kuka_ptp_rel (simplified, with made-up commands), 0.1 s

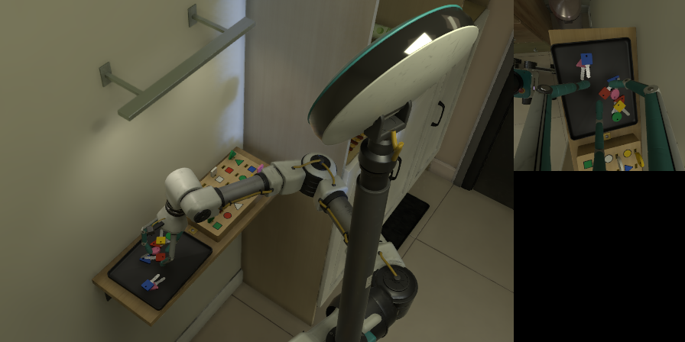R joints 96 19 -81 103 88 -84 105, 590 112 69, 13 26 -96, 94 -35 3, 44, tips 0 -28 200, 25 14 199, -25 14 199. Torso joints 299. Base. Camera -318 538 1514, 51 -43 -74, -62 -78 3

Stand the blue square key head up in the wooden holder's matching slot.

PTP_REL {A1 0.43, A2 -4.87, A3 -0.93, A4 -5.10, A5 1.51, A6 -2.57, A7 -5.88}
GRIP(44.1)
